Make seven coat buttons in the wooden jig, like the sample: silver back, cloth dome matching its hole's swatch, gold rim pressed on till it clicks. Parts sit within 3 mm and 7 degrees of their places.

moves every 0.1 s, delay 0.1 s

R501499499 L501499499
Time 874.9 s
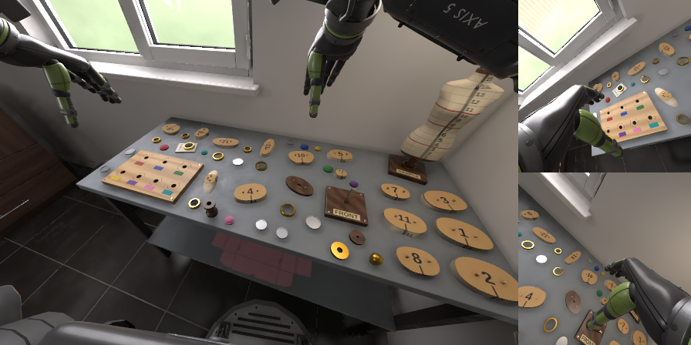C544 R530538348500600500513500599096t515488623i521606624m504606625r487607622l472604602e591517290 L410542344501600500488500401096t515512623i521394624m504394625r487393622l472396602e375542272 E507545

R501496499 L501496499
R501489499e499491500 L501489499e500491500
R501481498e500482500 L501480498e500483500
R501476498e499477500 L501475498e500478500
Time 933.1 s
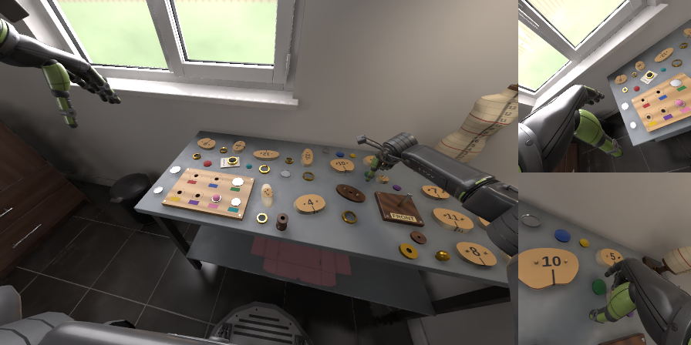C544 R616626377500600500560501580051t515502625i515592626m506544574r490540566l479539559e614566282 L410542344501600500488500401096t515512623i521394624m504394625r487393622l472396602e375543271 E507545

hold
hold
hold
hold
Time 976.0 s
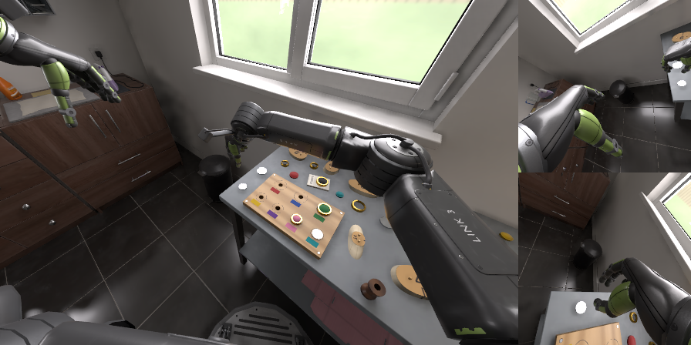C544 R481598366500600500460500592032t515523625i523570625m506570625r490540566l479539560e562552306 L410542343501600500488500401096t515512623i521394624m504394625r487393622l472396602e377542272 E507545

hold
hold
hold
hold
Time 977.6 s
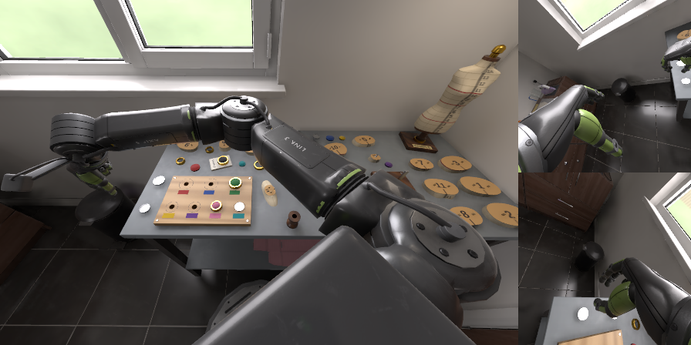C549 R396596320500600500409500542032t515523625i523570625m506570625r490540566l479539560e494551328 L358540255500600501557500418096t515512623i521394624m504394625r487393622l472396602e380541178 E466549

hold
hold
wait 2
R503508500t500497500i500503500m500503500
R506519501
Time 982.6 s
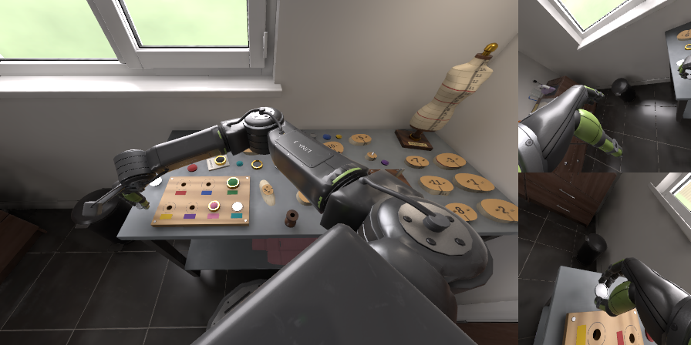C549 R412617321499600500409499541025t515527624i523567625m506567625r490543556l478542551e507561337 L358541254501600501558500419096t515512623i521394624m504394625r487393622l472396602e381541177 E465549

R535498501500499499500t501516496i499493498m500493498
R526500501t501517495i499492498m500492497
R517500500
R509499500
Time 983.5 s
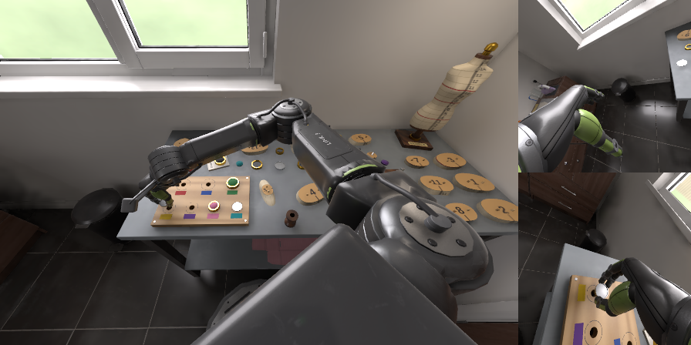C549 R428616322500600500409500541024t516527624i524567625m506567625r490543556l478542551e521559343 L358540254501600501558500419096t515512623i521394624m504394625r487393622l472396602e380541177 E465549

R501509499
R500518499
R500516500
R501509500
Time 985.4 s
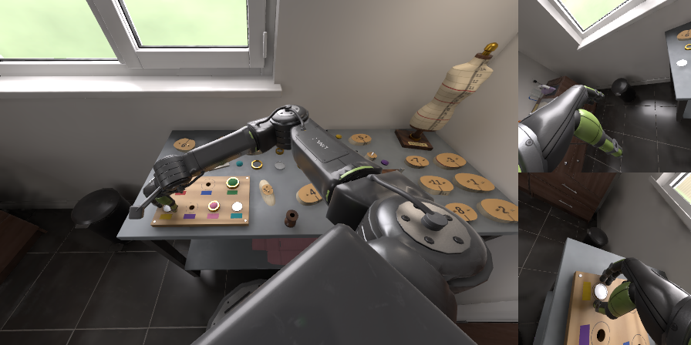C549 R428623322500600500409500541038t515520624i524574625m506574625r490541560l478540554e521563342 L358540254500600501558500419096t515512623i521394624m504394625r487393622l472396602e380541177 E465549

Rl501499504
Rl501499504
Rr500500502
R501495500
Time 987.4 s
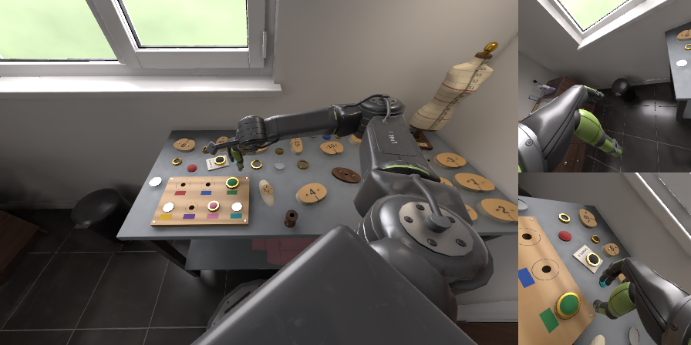C549 R484613362499600500457500590038t515520624i524573625m507573625r490540566l479539559e570557342 L357540254500600501558500419096t515512623i521394624m504394625r487393622l472396602e380541177 E465549

R544499531500515499500
R544499531500515500500
R544500531500515500500
R544500531501515500500
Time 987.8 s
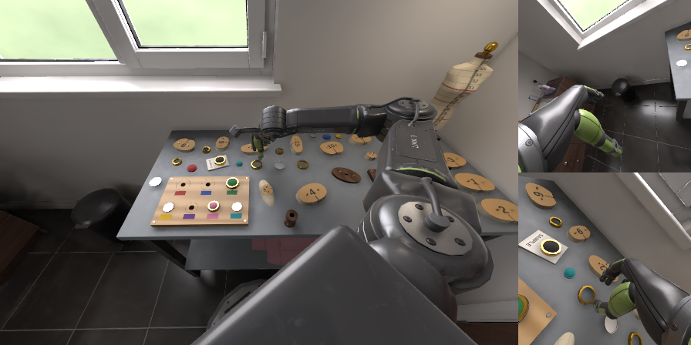C549 R503613376500600499479500598038t515520624i524573625m507573625r490540566l479539559e583556336 L357540254500600501558500419096t515512623i521394624m504394625r487393622l472396602e380541177 E465549

R543499530501515500500
R543499530500516500500
R543499530500515499500
R544499531500515499500
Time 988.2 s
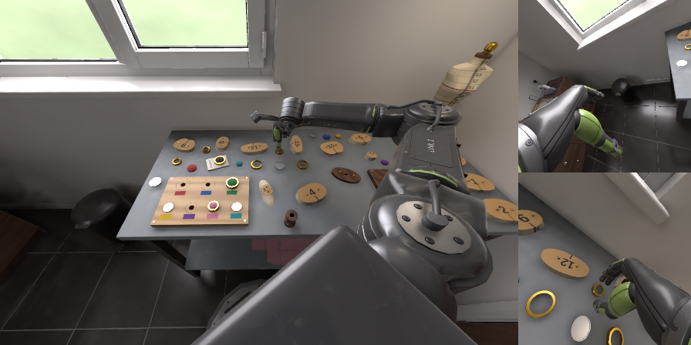C549 R522613389499600500502500600038t515520624i524573625m507573625r490540566l479539559e590555331 L357540254500600501558500419096t515512623i521394624m504394625r487393622l472396602e380541177 E465549

R543499531500515500500
R544499531501515500500
R543499530501515500500
R543500531500515500500e499496502
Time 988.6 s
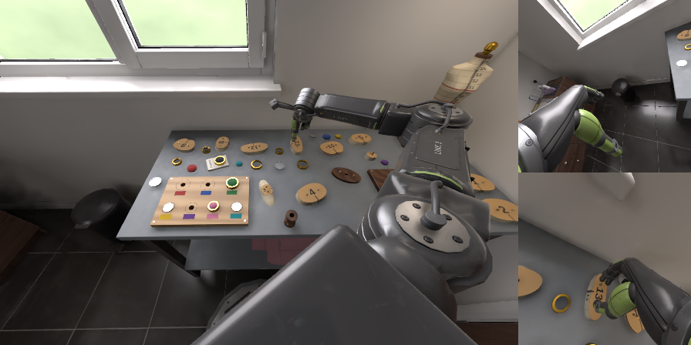C549 R542613403500600500525500597038t515520624i524573625m507573625r490540566l479539559e593555329 L357540254500600501558500419096t515512623i521394624m504394625r487393622l472396602e380541177 E465549

R543500531500515499500
R540501529501515499500
R535505524501515500500
R526507518501513500500
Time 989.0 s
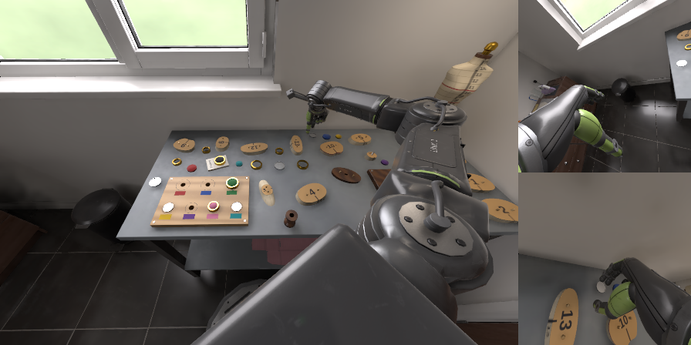C549 R560614416500600499546501589038t515520624i524573625m507573625r490540566l479539559e591555330 L357540254500600501558500419096t515512623i521394624m504394625r487393622l472396602e380541177 E465549

R517507512500509499500
R509505506500504499500
R503502501 L500499499
hold
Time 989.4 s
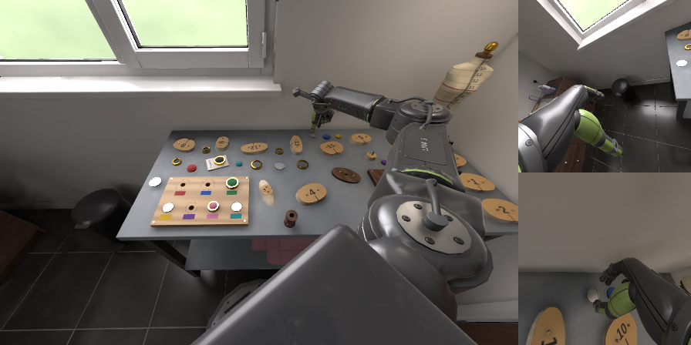C549 R567617421500600499556501583038t515520624i524573625m507573625r490540566l479539559e588556333 L357540254500600501558500419096t515512623i521394624m504394625r487393622l472396602e380541177 E465549

hold
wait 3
R499499499
hold
hold
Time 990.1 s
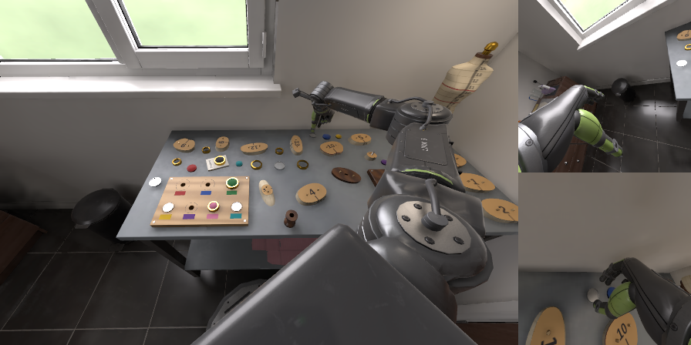C549 R566617421500600500556500583038t515520624i524573625m507573625r490540566l479539559e588556333 L357540254500600501558500419096t515512623i521394624m504394625r487393622l472396602e380541177 E465549

hold
R499506499
R499513498
R500518498
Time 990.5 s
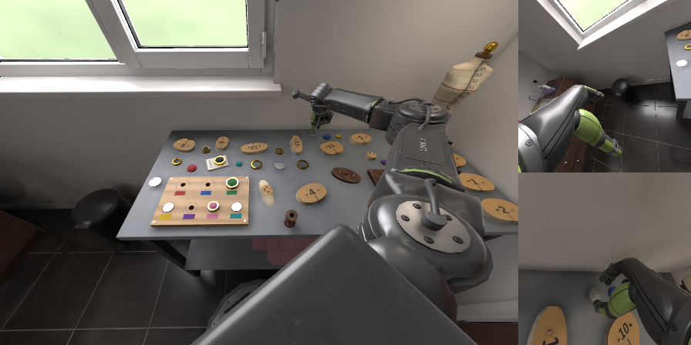C549 R566619421500600500556500583038t515520624i524573625m507573625r490540566l479539559e587556333 L357540254500600501558500419096t515512623i521394624m504394625r487393622l472396602e380541177 E465549

R500519499
R500514500
R500507499
R500502499
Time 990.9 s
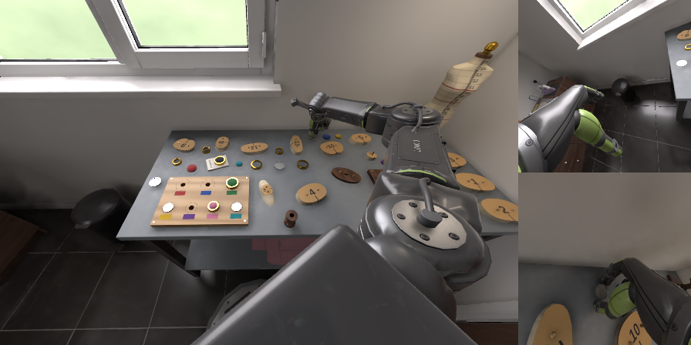C549 R566627421500600500556500583038t515520624i524573625m507573625r490540566l479539559e586559333 L357540254500600501558500419096t515512623i521394624m504394625r487393622l472396602e380541177 E465549

hold
hold
Rt500505500i500496500m500495500
hold
Ri500495500m500495500
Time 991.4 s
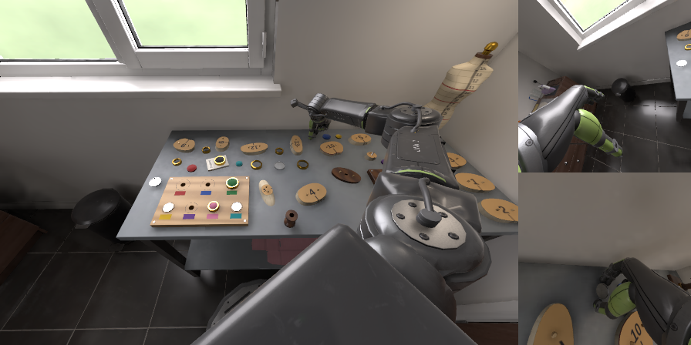C549 R566627421500600500556500583036t515521624i524572625m507572625r490540566l479539559e586559334 L357540254500600501558500419096t515512623i521394624m504394625r487393622l472396602e380541177 E465549

Rt500504500i500495500m500495500
Ri500495500m500495500
Rt500499500i500495500m499500500
Rt500504499i500499499m500498499
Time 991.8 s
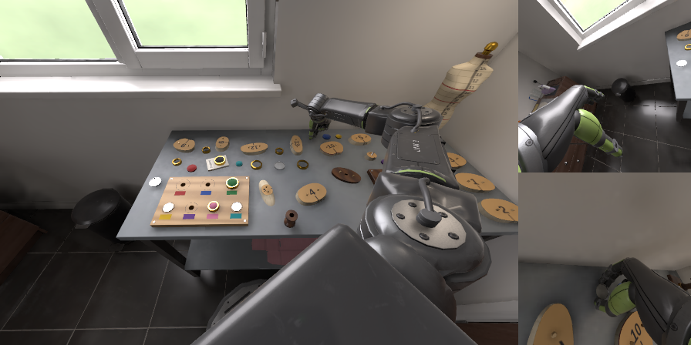C549 R566627421500600500556500583027t515524625i524566626m507567626r490540566l479539559e586559334 L357540254500600501558500419096t515512623i521394624m504394625r487393622l472396602e380541177 E465549

Rt501512497i499497499m500496498r500500498l500501498
Rt501515497i499497499m500494498r500500497l501500497
Rt501513497i499495499r500500497l501500497
Rm500493498r500500497l501500497
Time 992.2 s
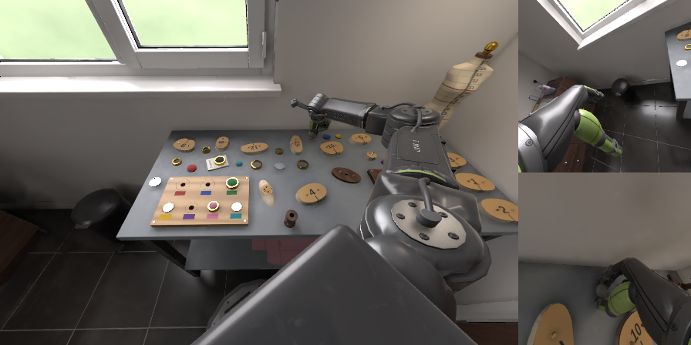C549 R566627421500600500556500583026t516526624i523566625m506567625r490540564l479539558e586559333 L357540254500600501558500419096t515512623i521394624m504394625r487393622l472396602e380541177 E465549

Rr500500497
Rr500500497l500500498
R500498499r500500497l500500498
R500492499
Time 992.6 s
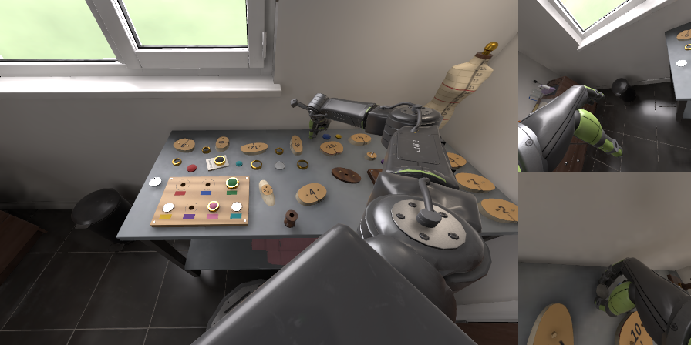C549 R566627421500600500556500583025t516526624i523566625m507567625r490540561l479539555e586559333 L357540254500600501558500419096t515512623i521394624m504394625r487393622l472396602e380541177 E465549

R500485499r500501497l500501498
R495476495500497500500
R488470489500494500500
R477473479500492500500r499501499l500501499
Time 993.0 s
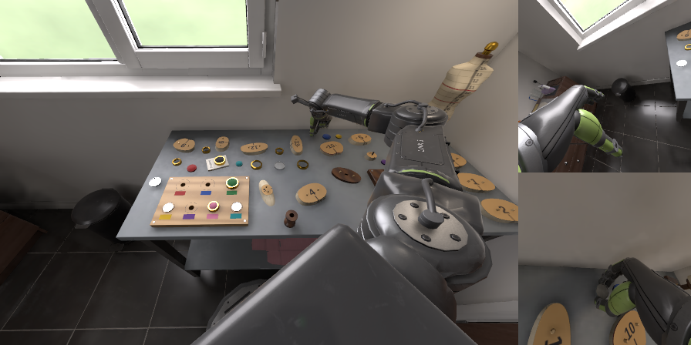C549 R565621420500600500554500584025t516526624i523566625m507567625r491541557l479540552e588557332 L357540254500600501558500419096t515512623i521394624m504394625r487393622l472396602e380541177 E465549

R466481471500490500500t500512497i499494498
R460490467500489500500t500514497i499493498m499492497r499501499l500501499
R459496466500489500500t500515496m499491497r500502499
R459499465500490501500t501516495i499493498
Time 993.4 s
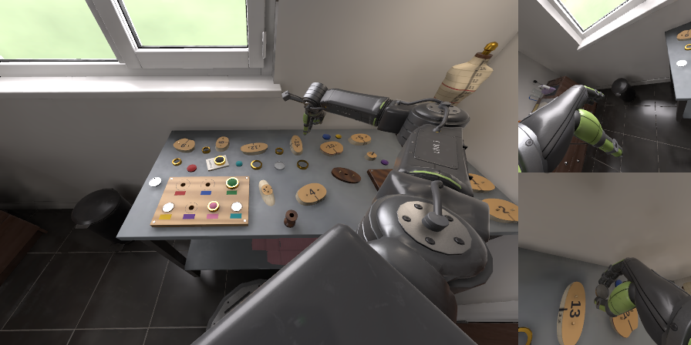C549 R552613409501600500542499591025t516526624i523565625m506567625r490542557l478541551e593555329 L357540254500600501558500419096t515512623i521394624m504394625r487393622l472396602e380541177 E465549

R459500466499490501500
R459500466499489500500t501516496
R458499465499489500500e492498507
R459499465499490500500
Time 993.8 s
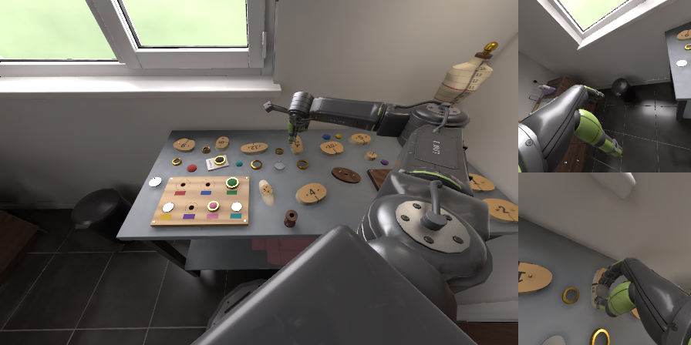C549 R533613394500600500526500596024t516527624i523565625m506567625r490543556l478541551e592555330 L357540254500600501558500419096t515512623i521394624m504394625r487393622l472396602e380541177 E465549

R459499466500489500500
R460500466500489500500
R460500466499490501500
R459500466499490501500
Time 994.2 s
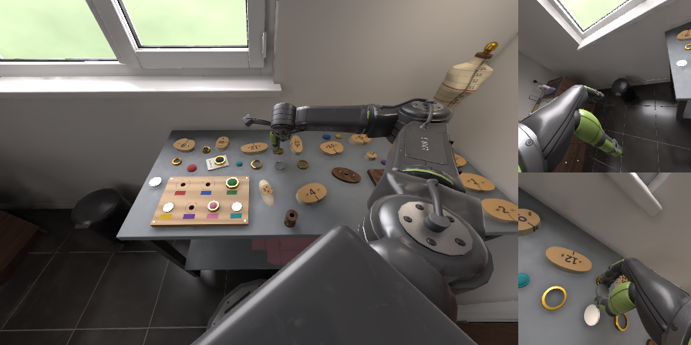C549 R515613379501600501511499599024t516527624i523565625m506567626r490543556l478541551e586555334 L357540254500600501558500419096t515512623i521394624m504394625r487393622l472396602e380541177 E465549

R459499466500489500500
R460499466500489500500e471501514
R460499466499490500500e467501514
R459499466499490500500t500513497i500495499e464500514
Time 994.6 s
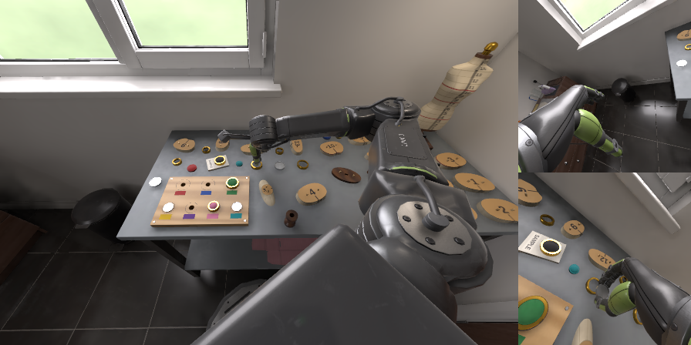C549 R497613364500600500494500600024t516527624i523565625m506567625r490543556l478541551e575557340 L357540254500600501558500419096t515512623i521394624m504394625r487393622l472396602e380541177 E465549

R460500466500489500500t499510497i500496499m500493497e463502512
R460499466500489500500
R460499466500489501500
R460499466500489501500
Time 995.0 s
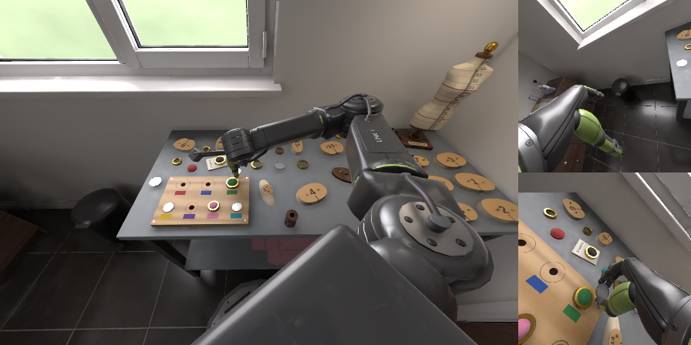C549 R478613349500600500478500598025t515526624i524565625m506567625r490543556l478541551e558558345 L357540254500600501558500419096t515512623i521394624m504394625r487393622l472396602e380541177 E465549

R460499466499490500500t501512497
R461500466499490500500
R461500467500489501500
R465502470500489501500
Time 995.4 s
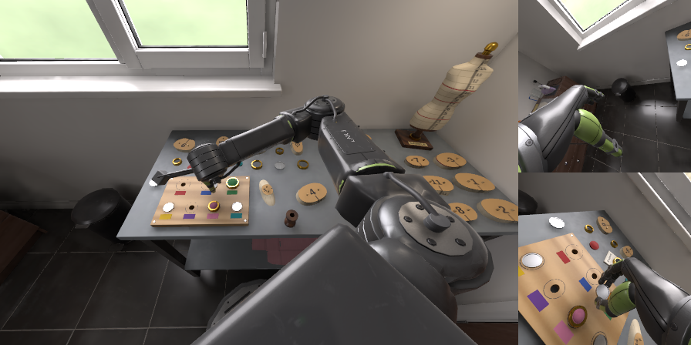C549 R460613334500600499463501593025t515526624i524565625m506567625r490543556l478541551e538559346 L357540254500600501558500419096t515512623i521394624m504394625r487393622l472396602e380541177 E465549

R472504475500490501500
R481506483500493501500t501513497m500492497
R489505490500496500500
R495503495500498500500
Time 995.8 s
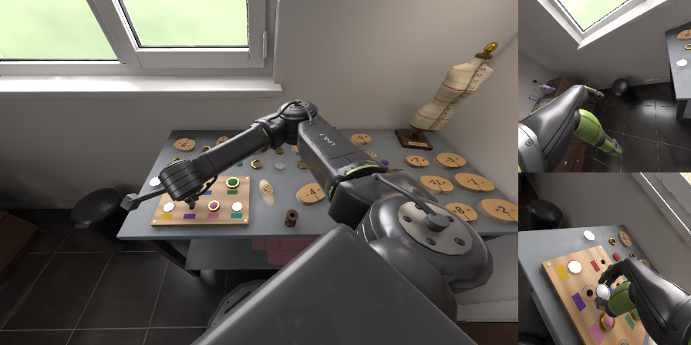C549 R447615323500600500450500587025t515526624i524565625m506567625r490543556l478541551e524561344 L358540254500600501558500419096t515512623i521394624m504394625r487393622l472396602e380541177 E465549

hold
hold
hold
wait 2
R502499500
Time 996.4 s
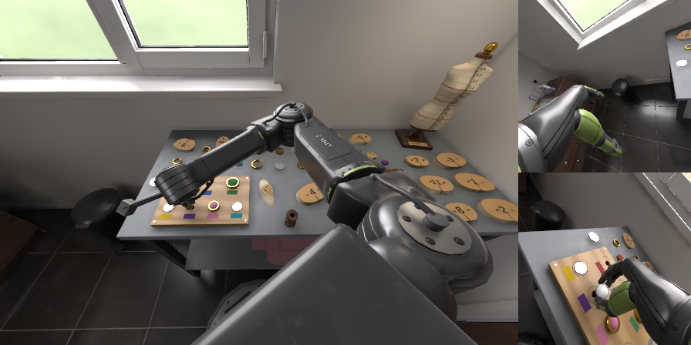C549 R446616322500600500449500586025t515526624i524565625m506567625r490543556l478541551e523562343 L358540254500600501558500419096t515512623i521394624m504394625r487393622l472396602e380541177 E465549

R503499500
hold
hold
hold
R500509500
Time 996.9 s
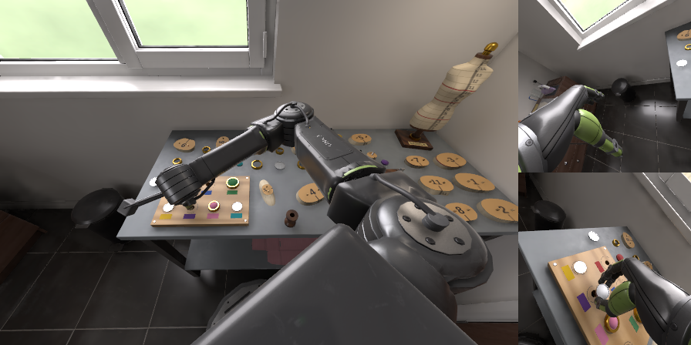C549 R446616322500600500449500586025t515526624i524565625m506567625r490543556l478541551e523562343 L358540254500600501558500419096t515512623i521394624m504394625r487393622l472396602e380541177 E465549

R499518499
R500516499
R501508500
R501503500
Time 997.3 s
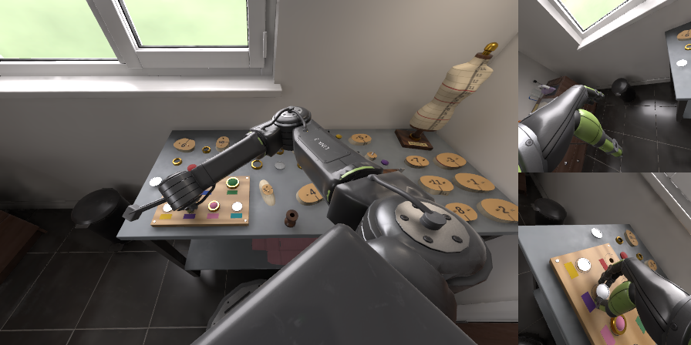C549 R446622322500600500449500586025t515526624i524565625m506567625r490543556l478541551e522565343 L358540254500600501558500419096t515512623i521394624m504394625r487393622l472396602e380541177 E465549

hold
hold
Rt500510498m500494498
Rt500503500i500499500m500498500
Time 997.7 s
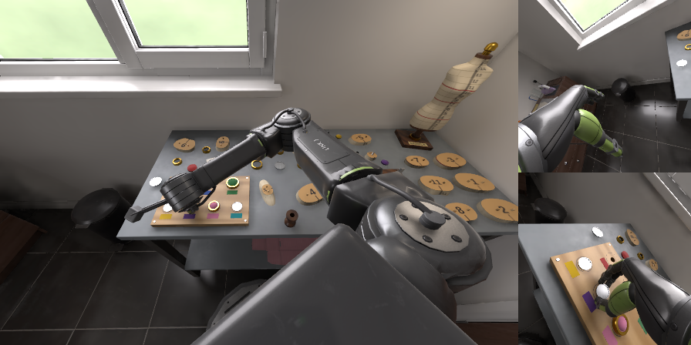C549 R446623322500600500449500586025t515526624i524565625m506567625r490543556l478541551e522565343 L358540254500600501558500419096t515512623i521394624m504394625r487393622l472396602e380541177 E465549

Rt500499500i500501500m500501500
Rt500497500i500503500m500503500
Rt500495500i500505500m500505500
Rt500489500i500512500m500512500r500498503l500500503
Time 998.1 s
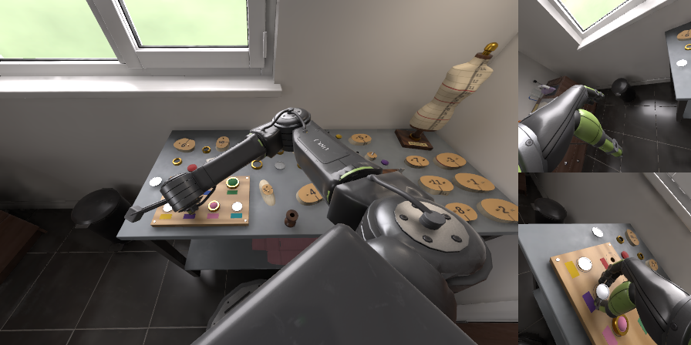C549 R446623322500600500449500586029t515524624i524567625m506569625r490543556l478541551e522565343 L358540254500600501558500419096t515512623i521394624m504394625r487393622l472396602e380541177 E465549

Rt500488500r500497504l500499503
Rt500490500m501509500r500498507l501498506
R501499500t500498500m501505500r500500504l500499504
Rt500502500r500500503
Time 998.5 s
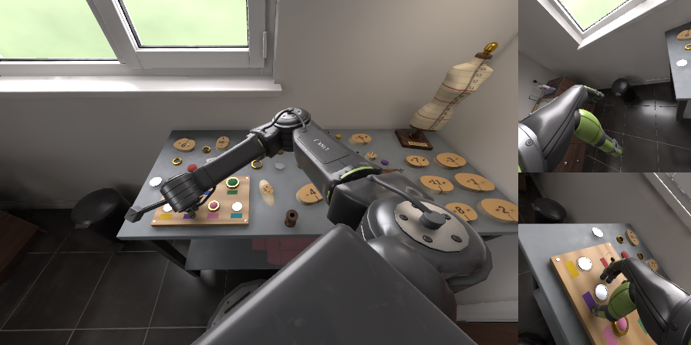C549 R446623322500600500449500586052t515512624i524578625m506580625r490540562l478540556e522565343 L358540254500600501558500419096t515512623i521394624m504394625r487393622l472396602e380541177 E465549

Rt500503500r500500502l500500502
Rt500502500r500499503
Rm500500501r500500502
Rm500499500r500500502l501500501
R501497500m500498500
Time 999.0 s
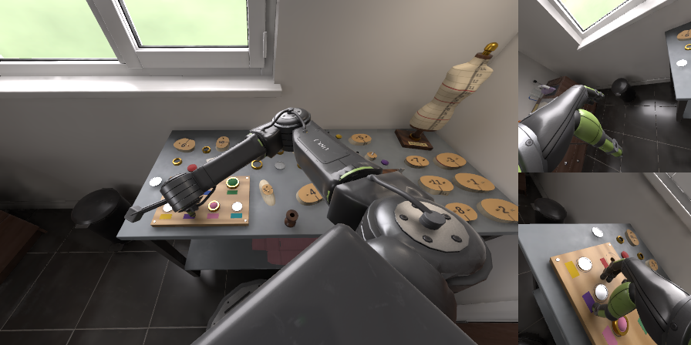C549 R445622322500600500449500586050t515515624i524578625m506581625r490540565l478540558e522565343 L358540254500600501558500419096t515512623i521394624m504394625r487393622l472396602e380541177 E465549

R501493500m500498500
R500487501m500498500l500499501
R493481505500497500500
R484478512500494500500
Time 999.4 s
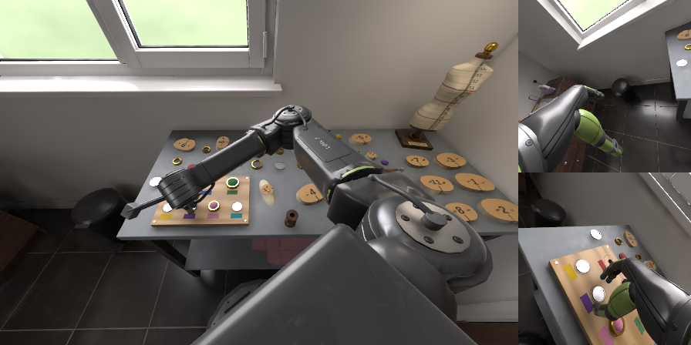C549 R445619322500600500448500586049t515515624i524578625m506579625r490540566l479539560e522563343 L358540254500600501558500419096t515512623i521394624m504394625r487393622l472396602e380541177 E465549

R472484520500493500500
R464491526500492500500
R460496528500491500500
R459498529500490501500
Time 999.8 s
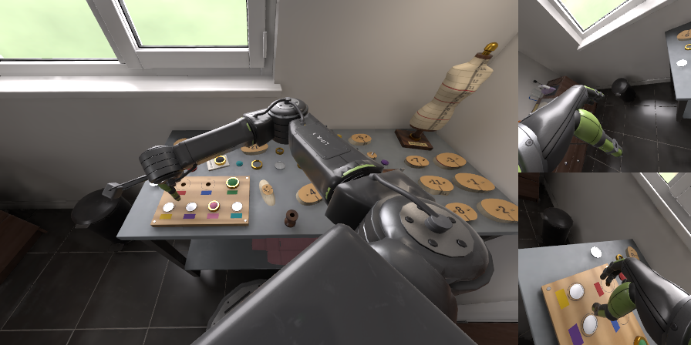C549 R431613332501600500439501579049t515515624i524578625m506579625r490540566l479539560e519559342 L358540254500600501558500419096t515512623i521394624m504394625r487393622l472396602e380541177 E465549

R459500529500491501500
R461501528501491501500
R465503525501491502500
R471506521500491502500
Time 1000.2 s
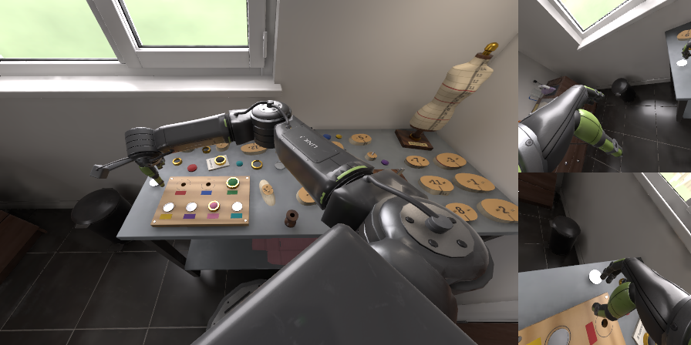C549 R413614344501600500428501569049t515515624i524578625m506579625r490540566l479539560e509558338 L358540254500600501558500419096t515512623i521394624m504394625r487393622l472396602e380541177 E465549

R480507515500494501500
R489507509501496501500
R496504503
R500501501
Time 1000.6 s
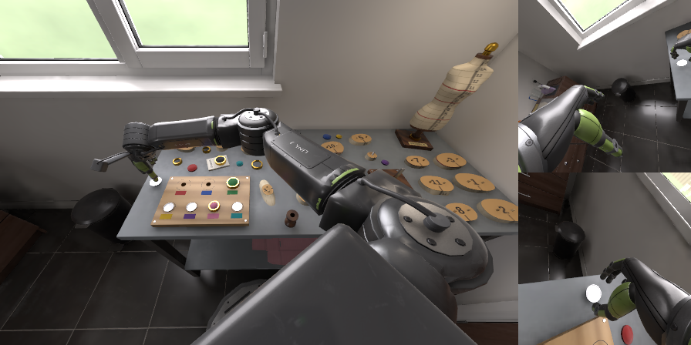C549 R406617350500600500422500563049t515515624i524578625m506579625r490540566l479539560e502560334 L358540254500600501558500419096t515512623i521394624m504394625r487393622l472396602e381541177 E465549

hold
hold
R501507500
R500514500
R501519500
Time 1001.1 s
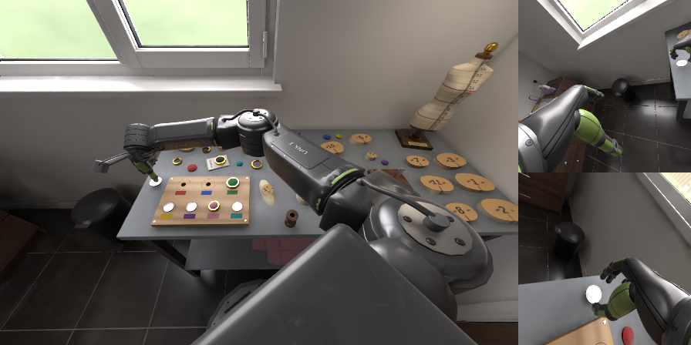C549 R405618350500600500422500563049t515515624i524578625m506579625r490540566l479539560e501561334 L358540254500600501558500419096t515512623i521394624m504394625r487393622l472396602e381541177 E465549

R501519500
R501514499500500500500
R501507499
hold
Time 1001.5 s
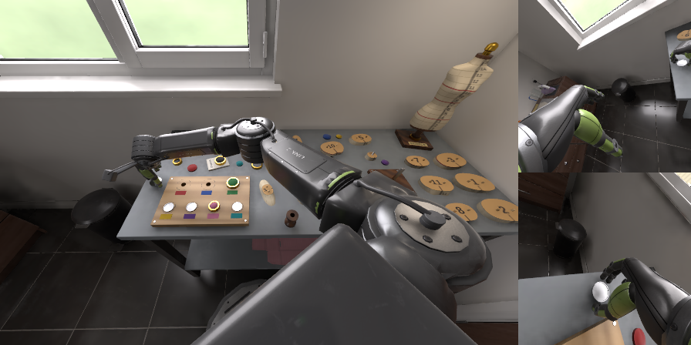C549 R405626350500600500422500563049t515515624i524578625m506579625r490540566l479539560e501566332 L358540254500600501558500419096t515512623i521394624m504394625r487393622l472396602e381541177 E465549

hold
hold
R502499500t500505500i499495500m500495500
hold
R501499500m500495500
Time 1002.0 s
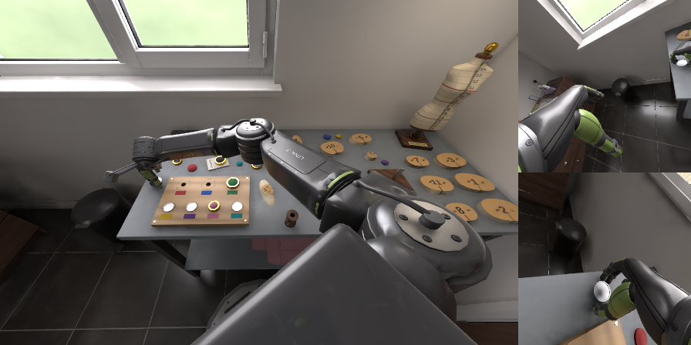C549 R405627350500600500422500563044t515517624i524576625m506576625r490540566l479539560e500566332 L358540254500600501558500419096t515512623i521394624m504394625r487393622l472396602e381541177 E465549

Rt500504500i500496500m500495500
Rt500504500i500496500m500495500
Rt500499500m499500500
Rt500504499i500500501m500499499
Rt500511498i500498500m500496499r500500497l500501498
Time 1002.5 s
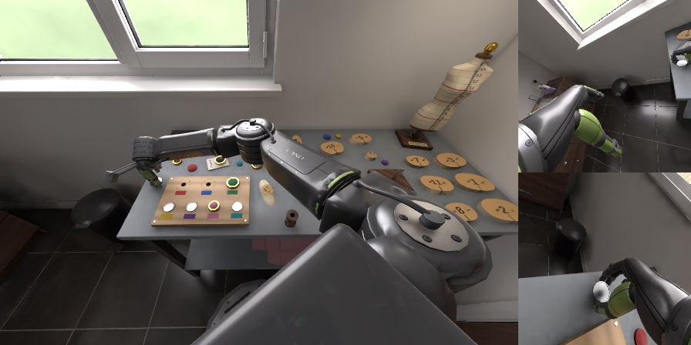C549 R405627350500600500422500563038t515519625i524572625m506572625r490540566l479539560e500566332 L358540254500600501558500419096t515512623i521394624m504394625r487393622l472396602e381541177 E465549

Rt501518497i499494499m500492498l501500497
Rt501517497i499493498r500500497l501501497
Rt501517496i499490497m500490497r500500497l501501497
Ri499490498r500500497
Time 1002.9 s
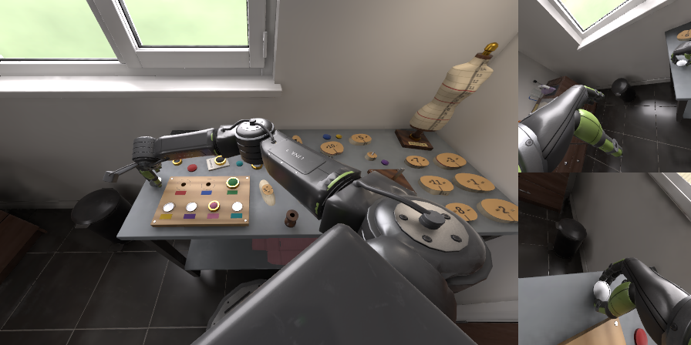C549 R405627350500600500422500563035t515522624i524572626m506572625r490540563l479539557e500566332 L358540254500600501558500419096t515512623i521394624m504394625r487393622l472396602e381541177 E465549

Ri499491498m500490497r500500497l500500498
Rr500500497l500500498
hold
R501495500r500501497l500501498
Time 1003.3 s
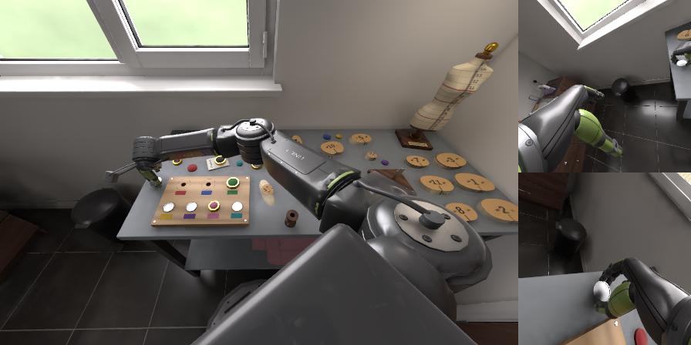C549 R405627350500600500422500563035t515521624i524571625m506571625r490540560l479540554e500566332 L358540254500600501558500419096t515512623i521394624m504394625r487393622l472396602e381541177 E465549

R501489500
R507482499
R516475497t502518496r499501499l500501498
R529476495
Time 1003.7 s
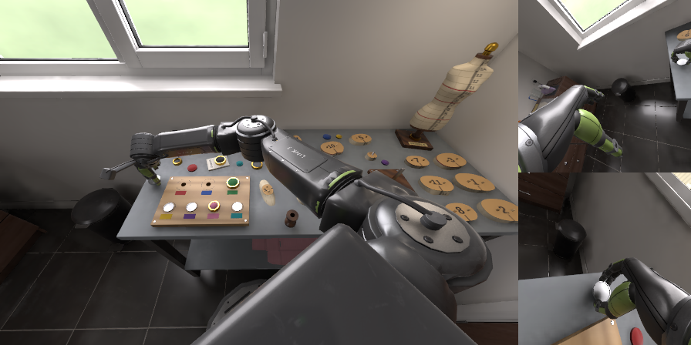C549 R406623350500600500422500563035t515521624i524571625m506571625r490541557l479541552e502564333 L358540254501600501558500419096t515512623i521394624m504394625r487393622l472396602e381541177 E465549

R542484493
R547493492r500501499e543499518
R544497492
R535499493
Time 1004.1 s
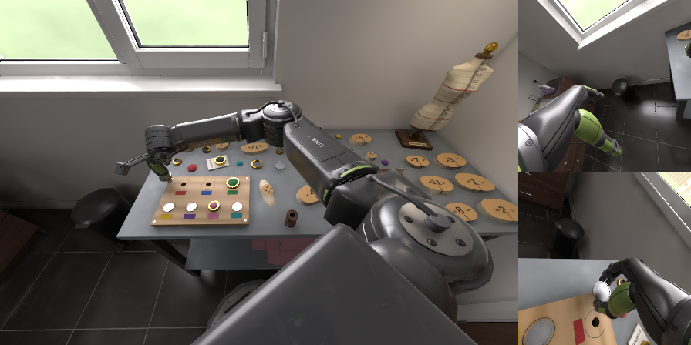C549 R422616347500600501422499563035t516521624i524571625m506571625r490542556l478542551e517560342 L358540254500600501558500419096t515512623i521394624m504394625r487393622l472396602e380541177 E465549

R525500495
R514500497
R506500499
hold
